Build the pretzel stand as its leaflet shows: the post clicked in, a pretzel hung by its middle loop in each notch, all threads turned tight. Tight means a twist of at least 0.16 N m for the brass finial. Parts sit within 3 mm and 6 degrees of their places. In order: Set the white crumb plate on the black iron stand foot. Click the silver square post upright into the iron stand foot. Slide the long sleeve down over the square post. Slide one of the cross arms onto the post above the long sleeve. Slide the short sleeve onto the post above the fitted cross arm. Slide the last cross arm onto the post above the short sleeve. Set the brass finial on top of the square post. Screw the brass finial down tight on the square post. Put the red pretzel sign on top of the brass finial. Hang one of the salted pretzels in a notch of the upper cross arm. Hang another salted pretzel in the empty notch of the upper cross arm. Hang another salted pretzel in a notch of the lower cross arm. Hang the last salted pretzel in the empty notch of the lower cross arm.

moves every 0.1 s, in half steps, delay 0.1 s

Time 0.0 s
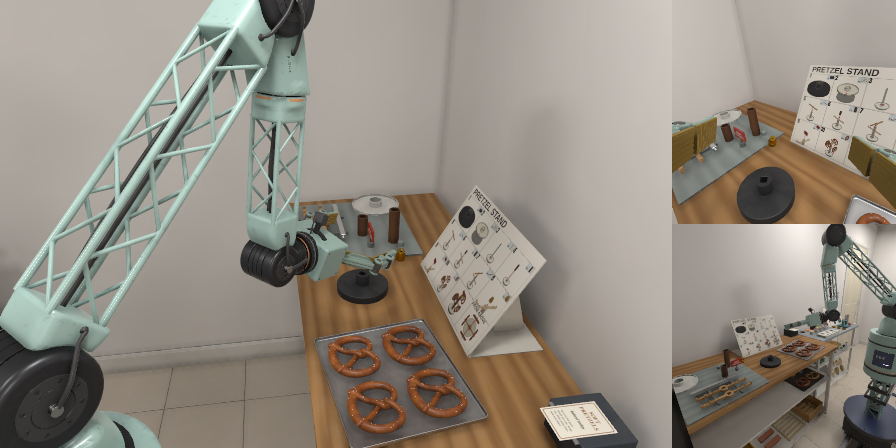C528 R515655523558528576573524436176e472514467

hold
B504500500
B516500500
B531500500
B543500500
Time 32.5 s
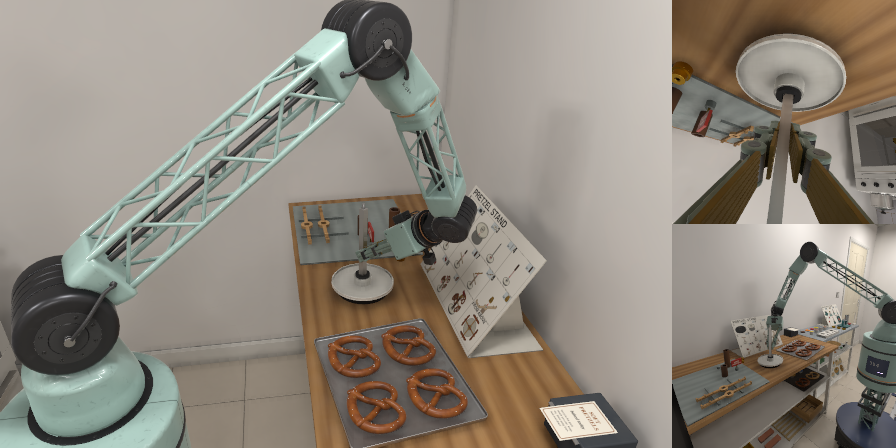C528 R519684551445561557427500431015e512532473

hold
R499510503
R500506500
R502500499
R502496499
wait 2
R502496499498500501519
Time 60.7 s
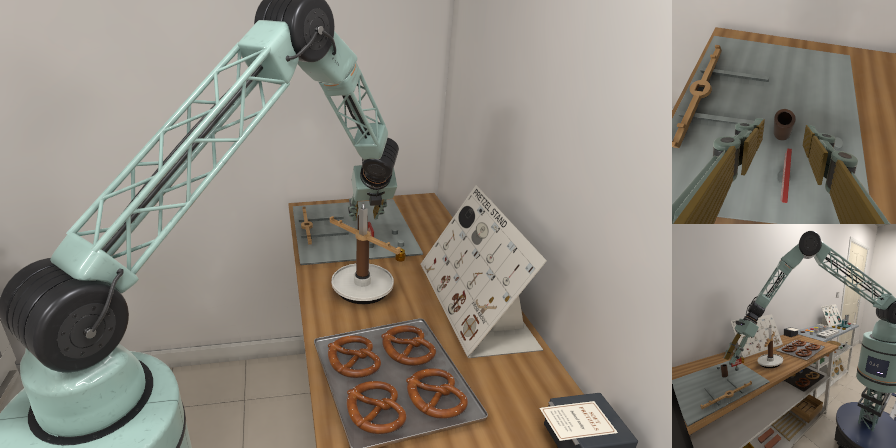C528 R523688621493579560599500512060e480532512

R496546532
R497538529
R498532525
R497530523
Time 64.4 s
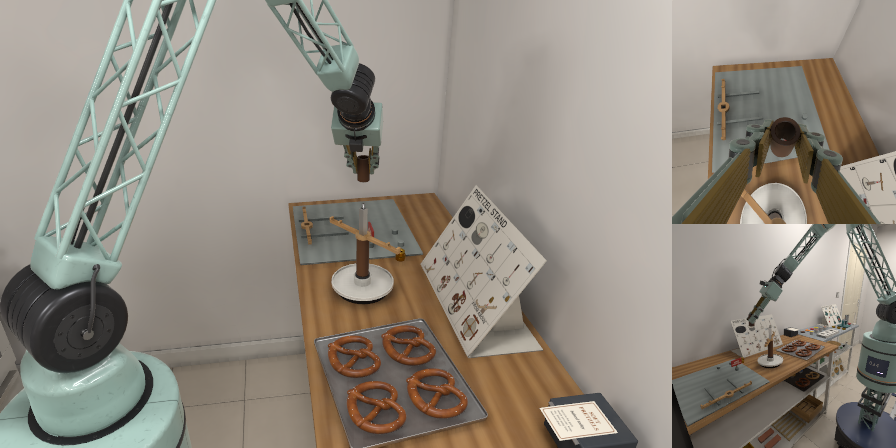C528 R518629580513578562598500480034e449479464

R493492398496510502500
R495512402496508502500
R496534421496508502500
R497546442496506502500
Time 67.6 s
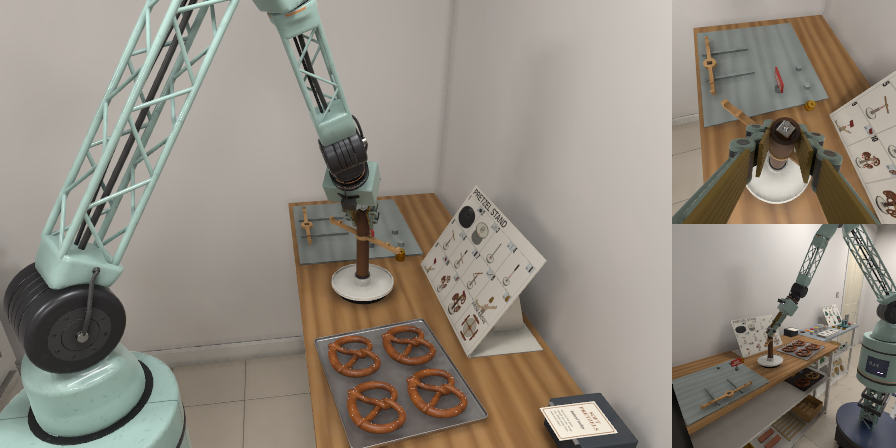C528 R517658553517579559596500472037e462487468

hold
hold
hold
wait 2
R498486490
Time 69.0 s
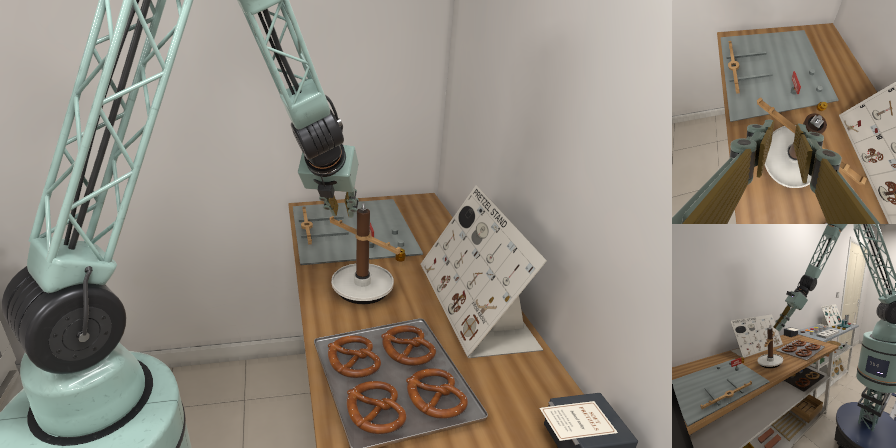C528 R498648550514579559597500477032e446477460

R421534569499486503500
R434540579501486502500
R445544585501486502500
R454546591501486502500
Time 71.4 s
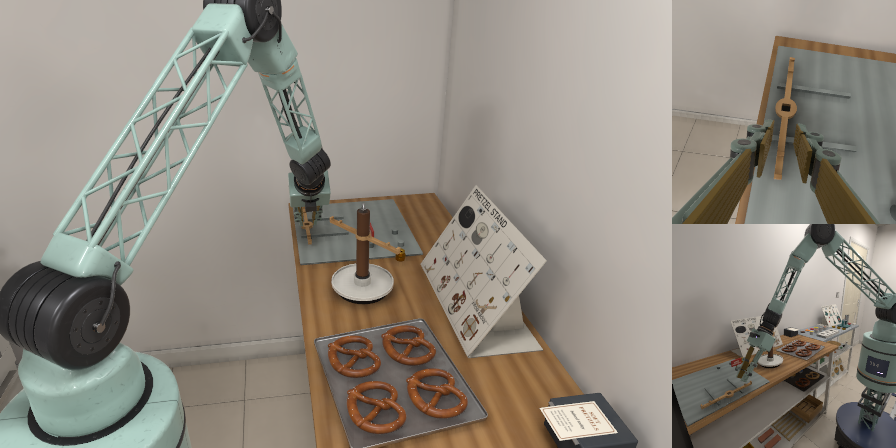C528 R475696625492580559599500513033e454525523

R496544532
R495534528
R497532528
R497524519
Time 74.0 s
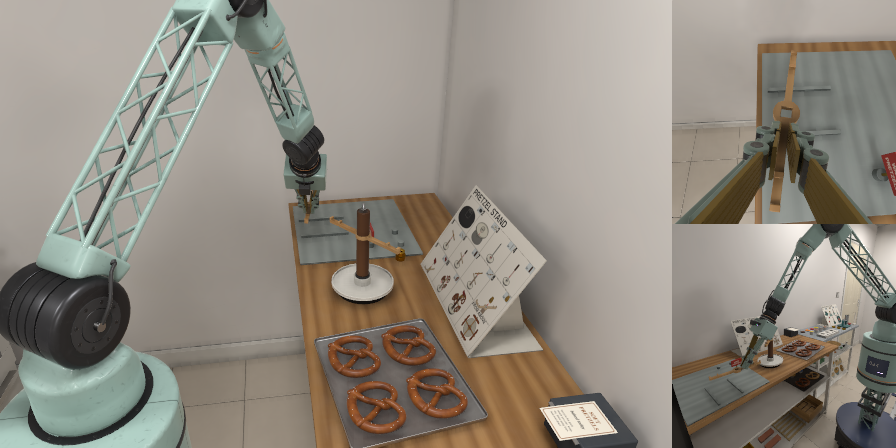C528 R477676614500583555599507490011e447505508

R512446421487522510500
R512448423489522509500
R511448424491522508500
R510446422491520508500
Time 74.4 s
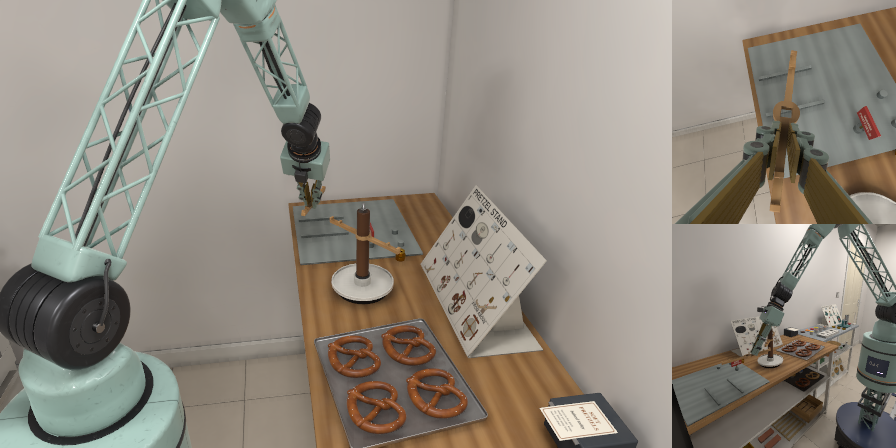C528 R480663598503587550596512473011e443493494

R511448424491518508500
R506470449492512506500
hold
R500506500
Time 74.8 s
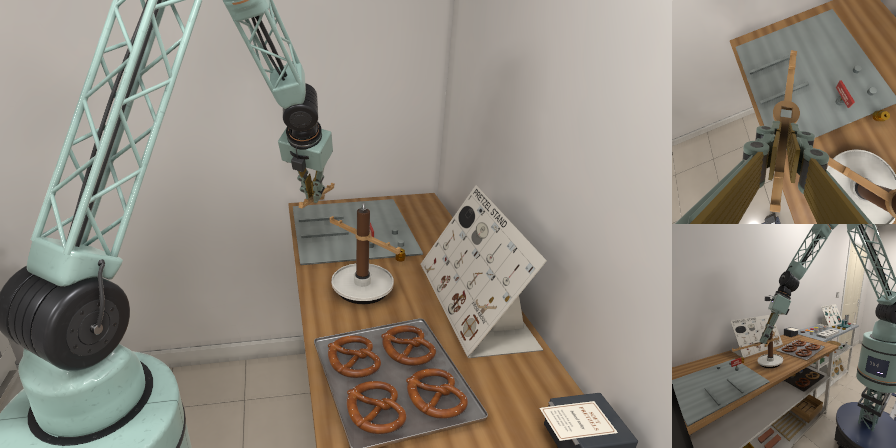C528 R482653586504589546591515462011e441486485

hold
hold
hold
R504498498502500499500
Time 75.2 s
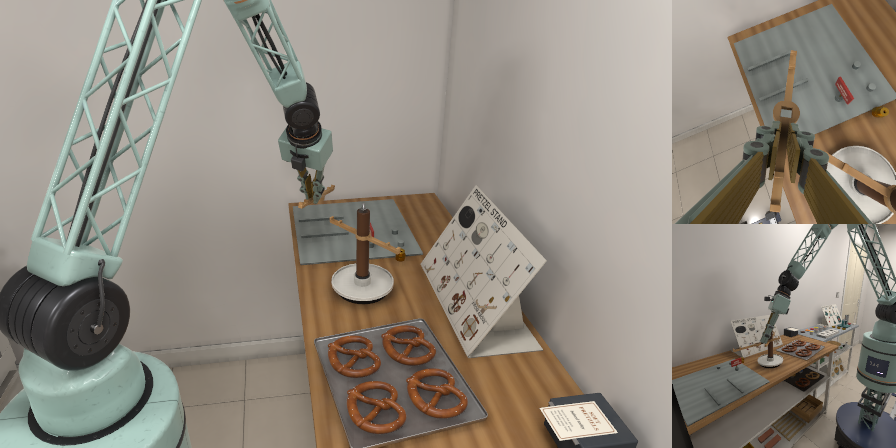C528 R482654586504589545591515462011e440486485

R515492489503502497500
R529482477501506493500
R541472465501510487500
R555464455501514482500
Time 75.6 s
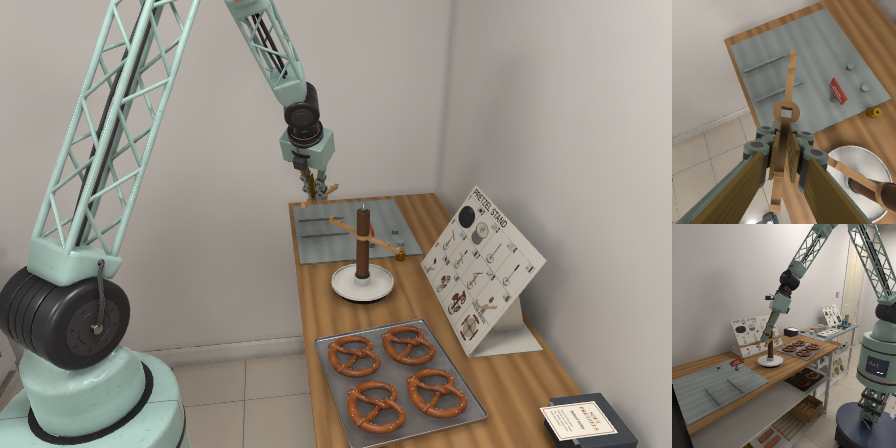C528 R486651583509588546591512460011e440483480

R563458444501516478500
R567454432500516476500
R571448426502518473500
R569450418502520473500
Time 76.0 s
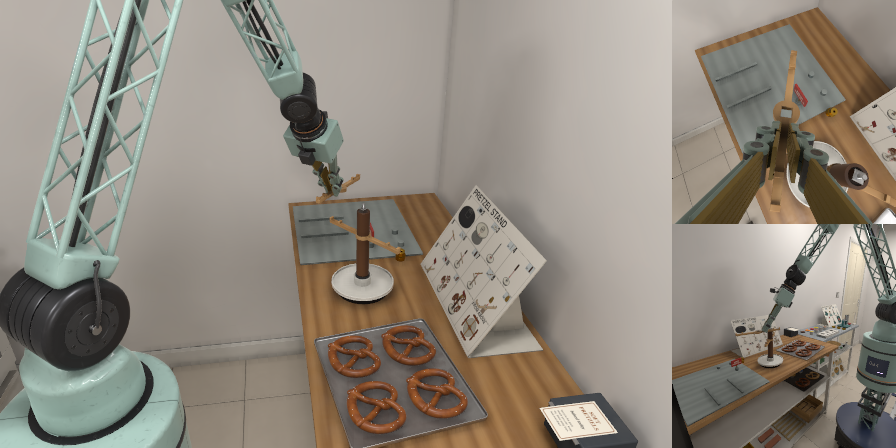C528 R500641570526585546587500450011e435476468

R561456415500518474500
R559448429502518473500
R546468424499518478500
R537468440497512482500
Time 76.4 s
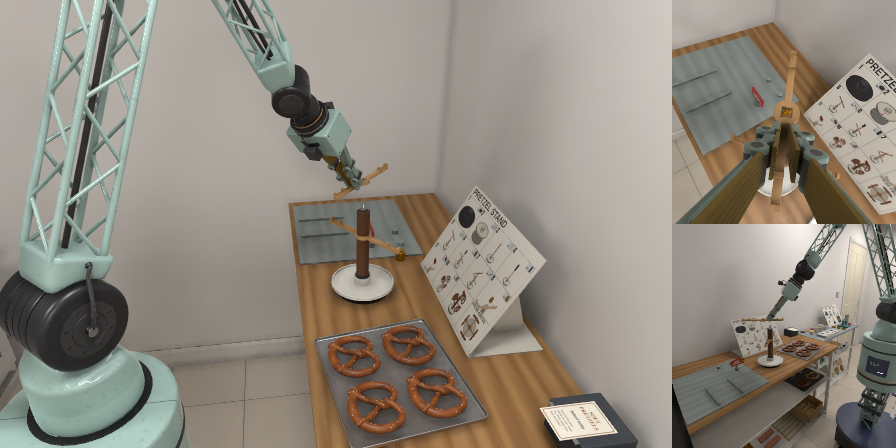C528 R513628554546577544579487440011e430470456

R526474458498510486500
R516486476499508492500
R506496489
R501502497499502498500
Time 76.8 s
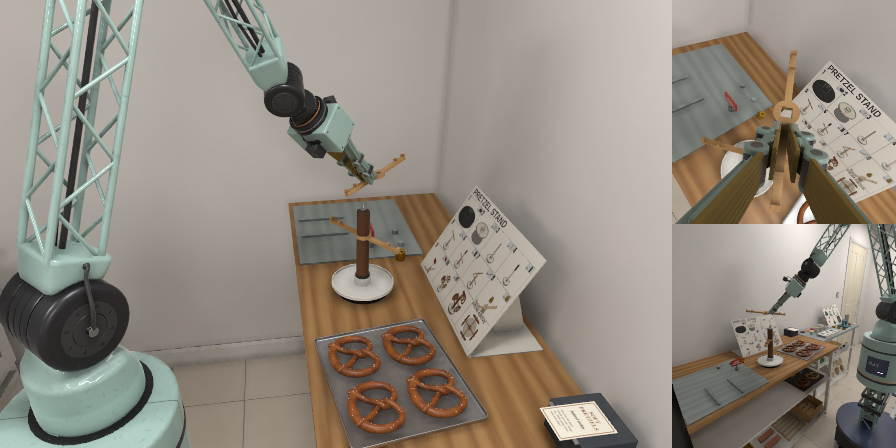C528 R518623546554574541574481436011e428469453

hold
hold
R487524499503504507500
R471546499505508517500
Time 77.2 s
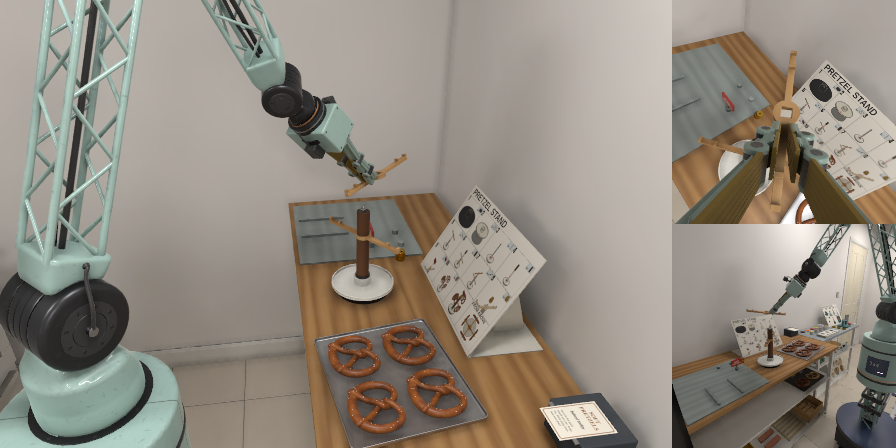C528 R518624546554574540574481435011e429469454

R467552499509510520500
R469546498507508521500
R473542498506506519500
R478538499504506515500
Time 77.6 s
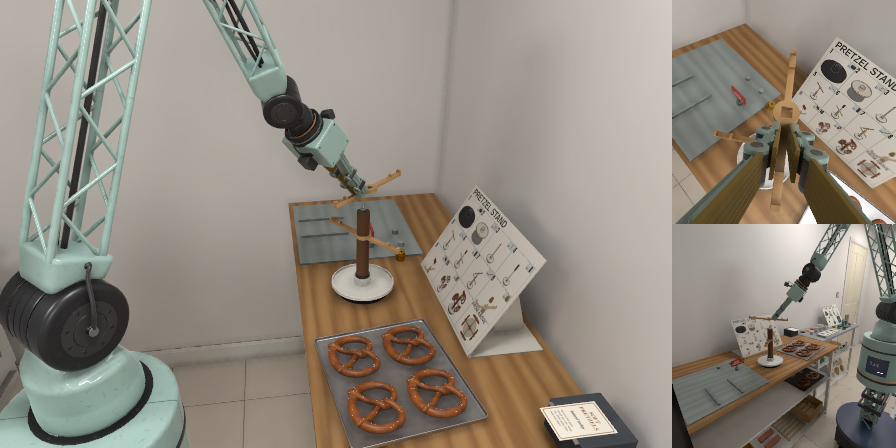C528 R511635546547578541570495429011e432471458

R486522497504502509500
R495504498502500504500
R502498499
hold
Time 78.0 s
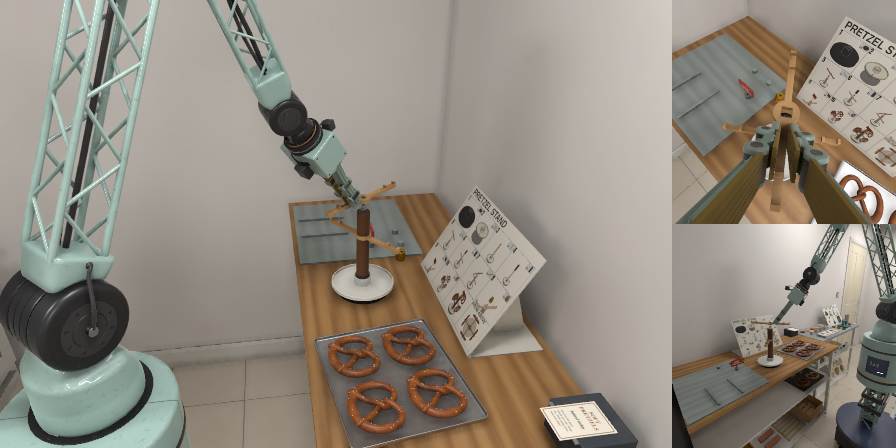C528 R508639546543580542569500428011e433472459

hold
hold
R500510500
R500522500
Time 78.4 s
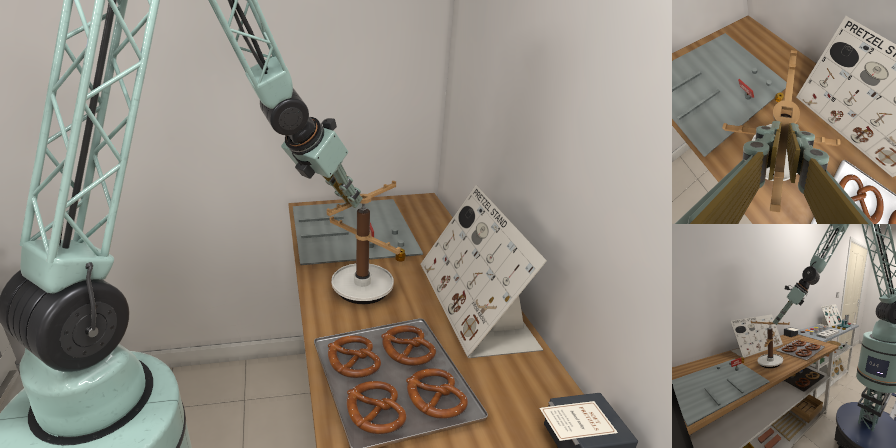C528 R508639546543580541569500428011e434472460

R501526502
R500522500
R500516500
R500512500
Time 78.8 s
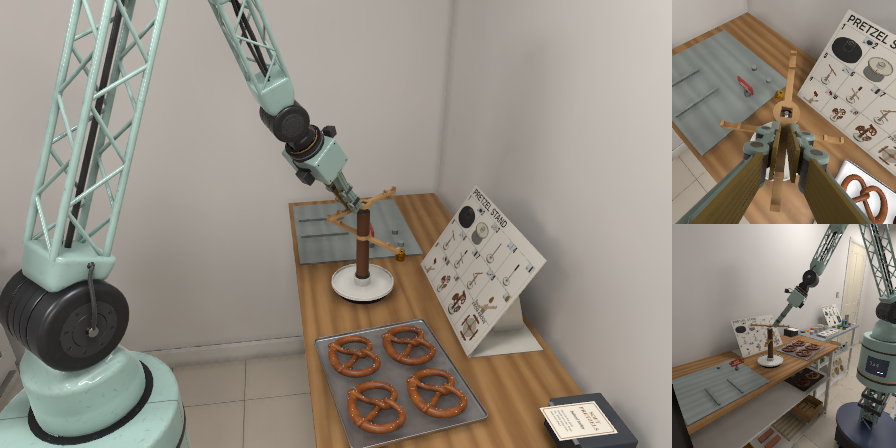C528 R509644546543580541569500428011e436474463

R499510498
R499510498
R500508500
R500506500
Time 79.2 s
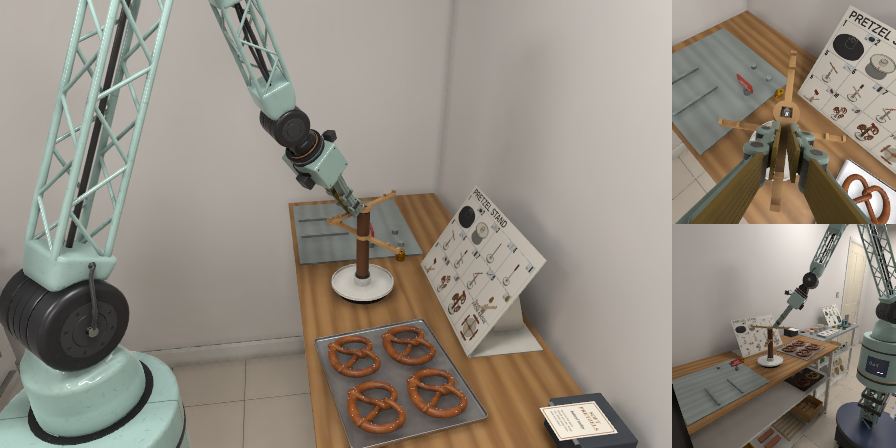C528 R509646546543580541569500428011e437475465

hold
hold
R500500500
R500500500500500500519
R500500500
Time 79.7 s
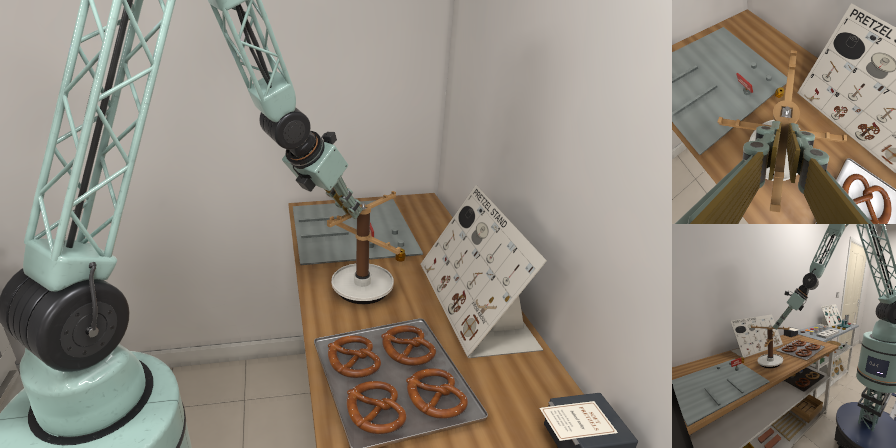C528 R509647546543580541569500428011e437476465

hold
hold
hold
hold
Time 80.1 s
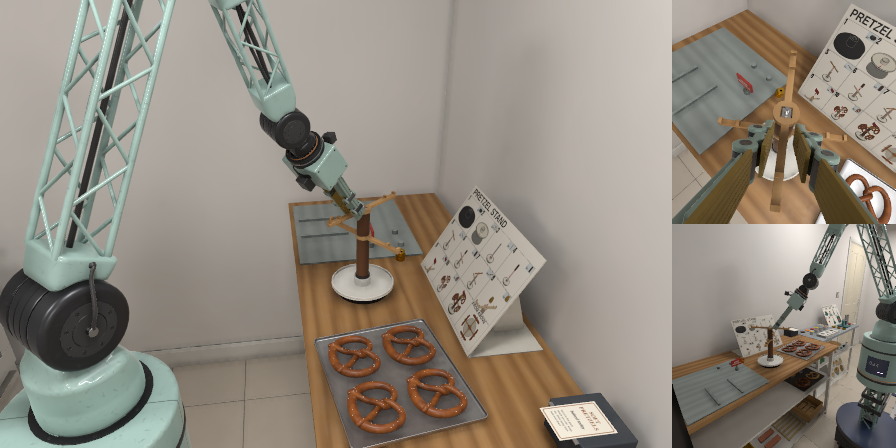C528 R509647546543580541569500428030e438476465

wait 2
R492486492
R485472485
R475456478
R472452481502500499522
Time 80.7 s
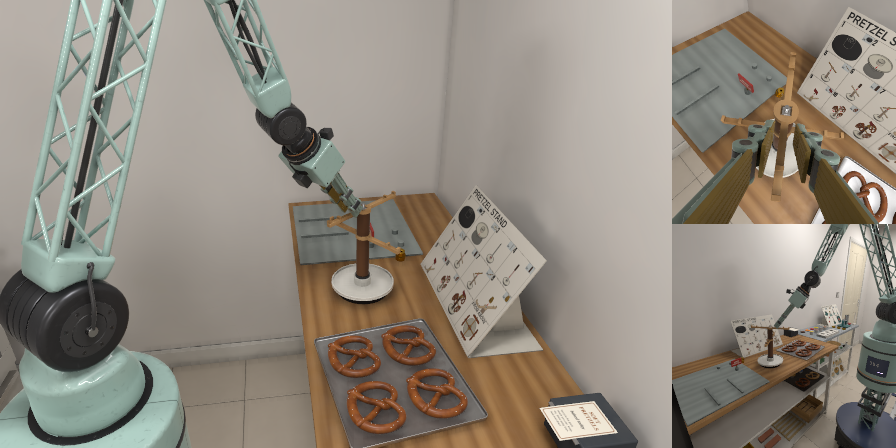C528 R506641543543580542569500428030e433472459

R465456511506506499500
R462466549511512500500
R474490585511520500500
R492510597512524502500
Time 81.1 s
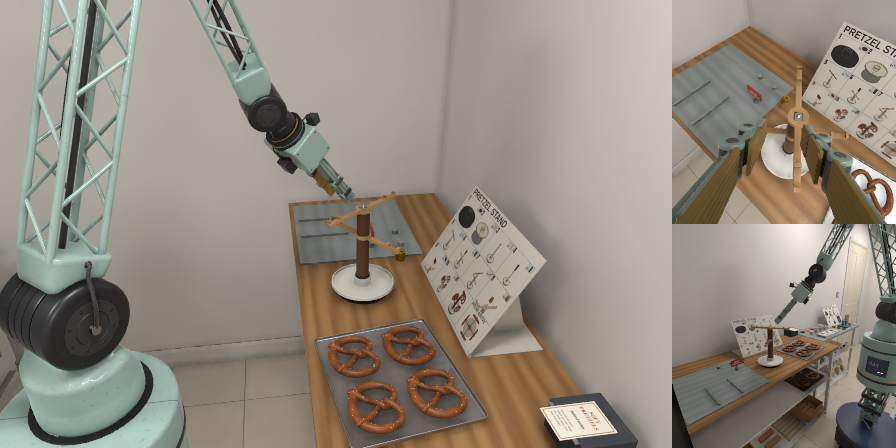C528 R499634552548577543562505422052e425470460

R515528600512530502500
R531532591512534502500
R540536578512534502500
R547536563511536500500
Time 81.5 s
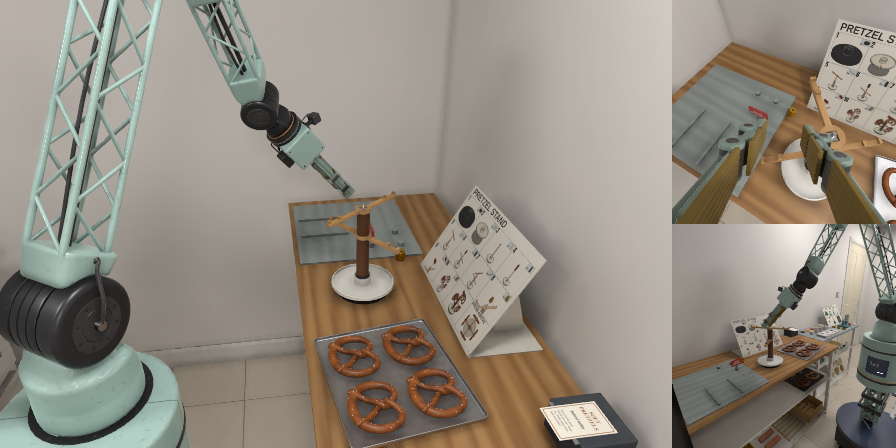C528 R504641571555576535541512410052e428480481

R549538553509536501500
R549540544507536501500
R554542535508536503500
R550542531508536503500
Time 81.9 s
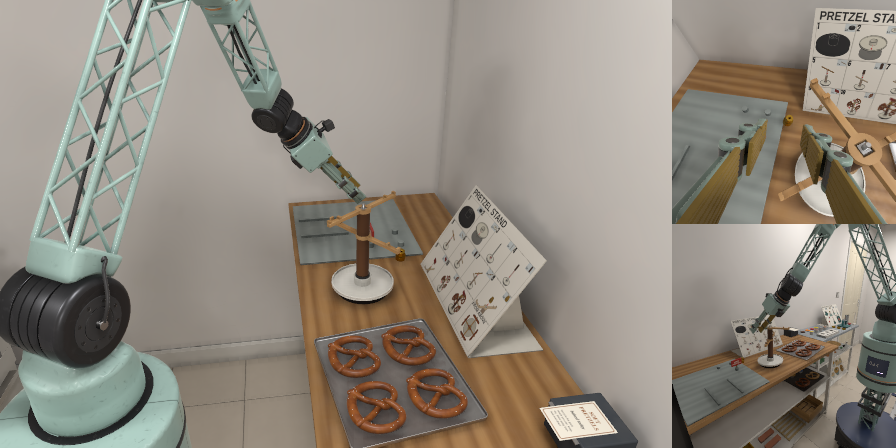C528 R514650581561576522514517402052e434492497

R549542527508536503500
R550544524508536503500
R550546520507536506500
R549548518507536506500
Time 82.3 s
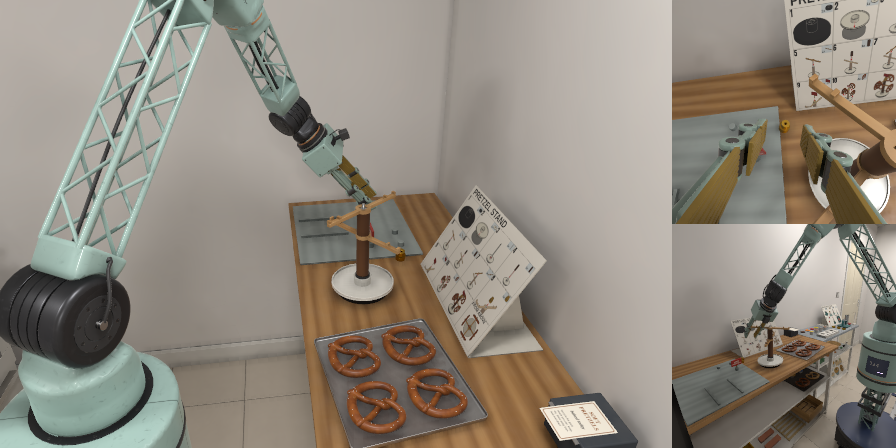C528 R524660586561579508486521403052e440504509

R547550517508534508500
R545552518508532509500
R542554517507532510500
R539558514507532512500
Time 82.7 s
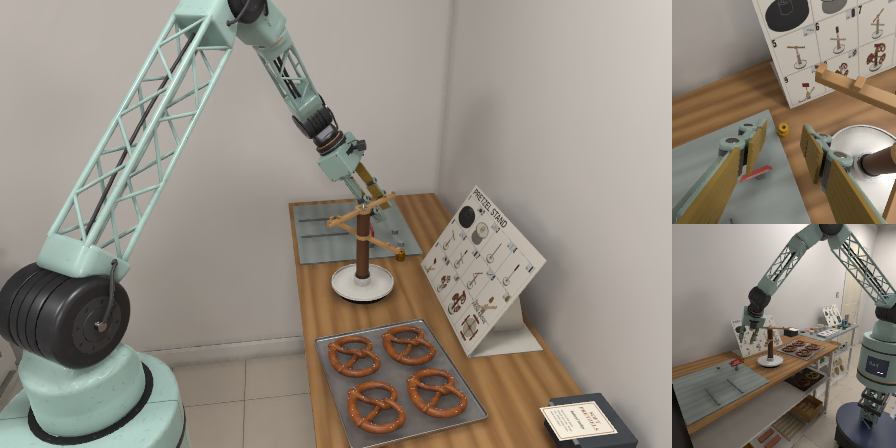C528 R534671590555583496459522411052e450518519

R534564514508532514500
R532566514508532514500
R527570517508528514500
R519564514508522514500
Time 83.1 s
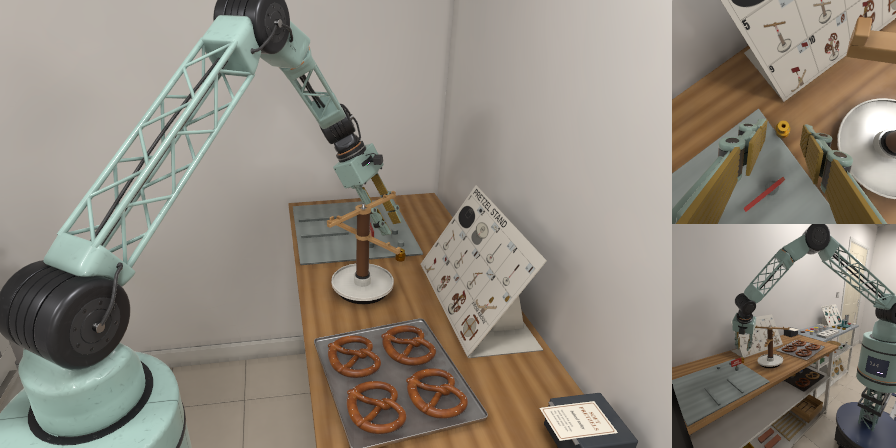C528 R541686593543589487436520425052e460534526

R508538508506512508500
hold
hold
hold
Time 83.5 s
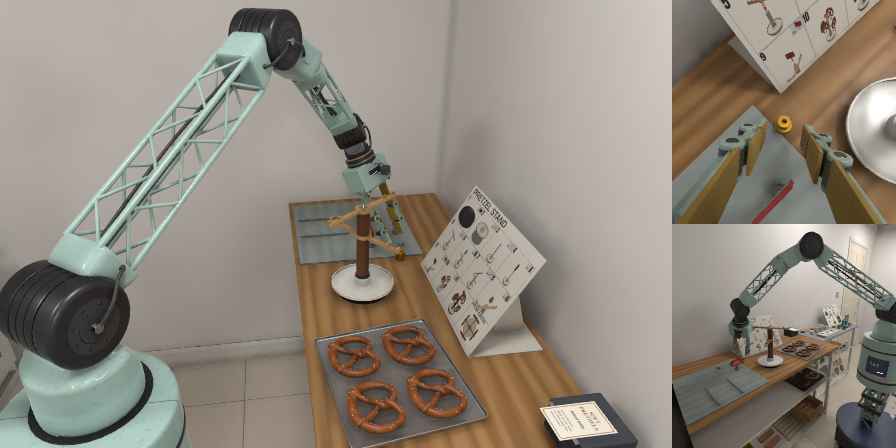C528 R542691594539591486431519430052e463538528

R509522496
R519540494
R523548492
R519540494
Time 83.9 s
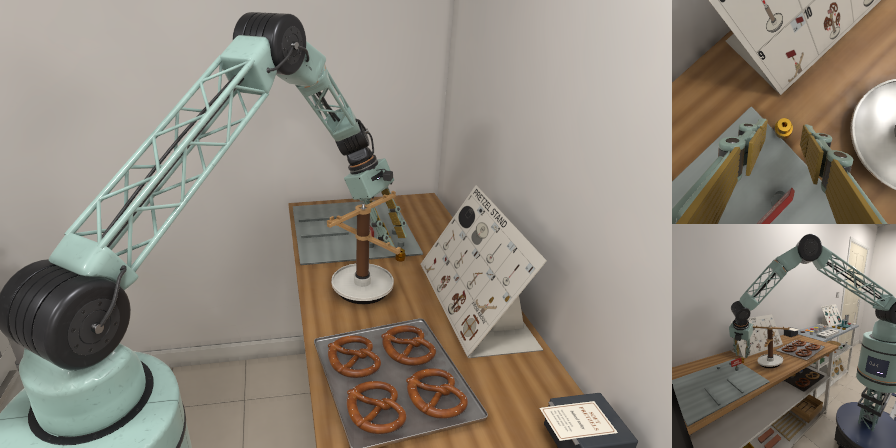C528 R545698593539591486431519430052e467542529

R515534496
R515534496
R513530494
R511526495
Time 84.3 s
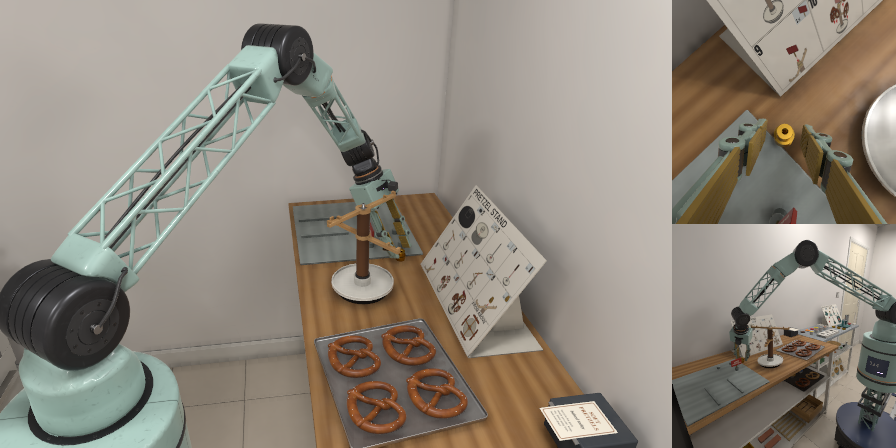C528 R548705592539591486432519429052e470548530

R507514497
hold
hold
R498500501500500500460
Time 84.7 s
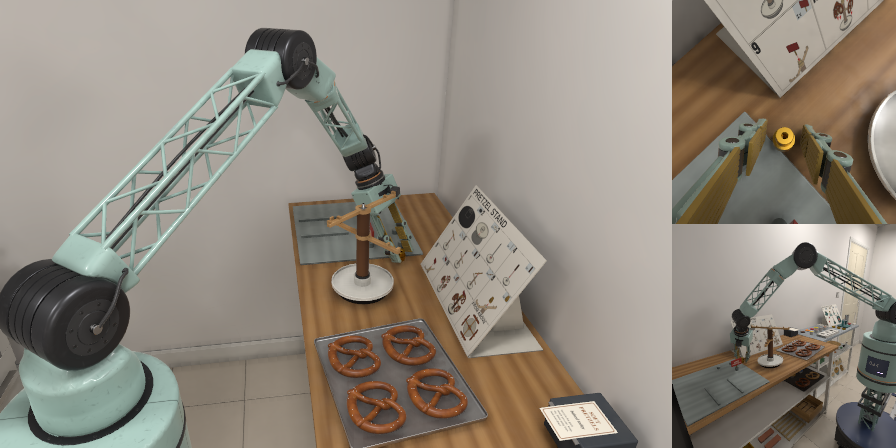C528 R549707592539591487432519429052e470549530

R500500500500500500460
R500500500500500500460
R500500500500500500460
R500500500500500500490
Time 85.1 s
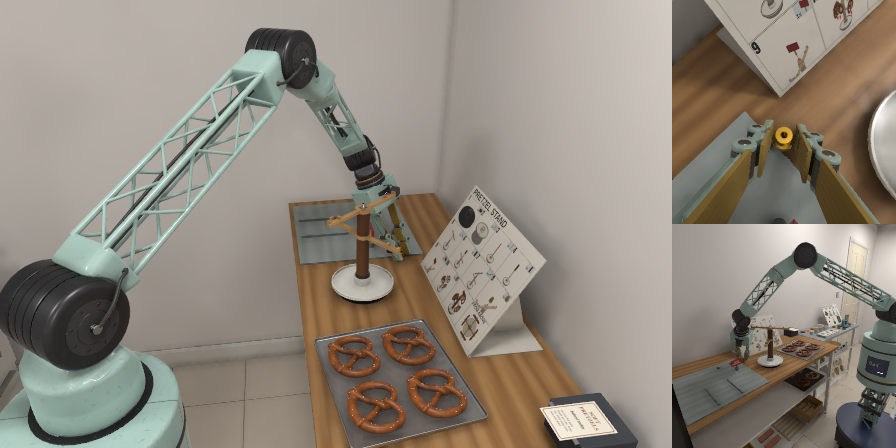C528 R549707592539591487432519429031e470549530

R500500500500500500490
R500500500500500500490
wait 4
R500484500
R500466500
R496446502500498500500
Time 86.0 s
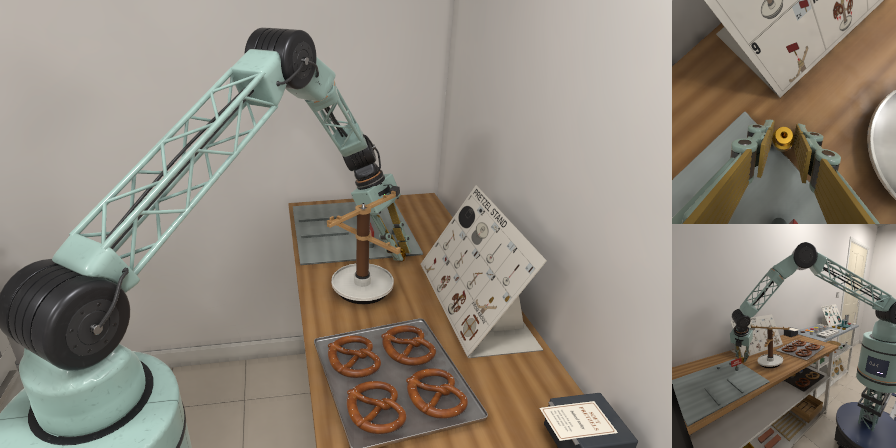C528 R549705592539591487432519429031e470546529

R492438501498496501500
R473430503496488500500
R457420507493480499500
R446414506490476498500
